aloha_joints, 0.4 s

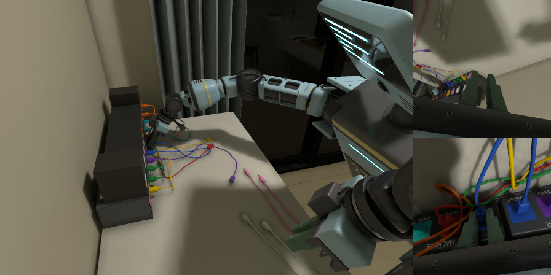R joints 127 55 -112 53 107 -42 -6, 707 -557 830, 58 0 -82, 0 100 0, 15. L joints 132 48 -61 112 -77 91 -165, 485 159 1093, 30 -41 -86, 80 60 0, 14. Torso joints 324. Base. Camera 667 345 1433, -19 -81 -56, -97 24 -2
[2.300, 0.836, -1.071, 1.949, -1.351, 1.582, -2.873, 0.13, 2.211, 0.959, -1.951, 0.925, 1.865, -0.731, -0.099, 0.13, 0.324, 0.000, 0.000, 0.000]

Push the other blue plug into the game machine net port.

[2.299, 0.836, -1.071, 1.947, -1.351, 1.582, -2.875, 0.13, 2.220, 0.976, -1.957, 0.962, 1.836, -0.705, -0.071, 0.25, 0.324, 0.001, 0.000, 0.002]
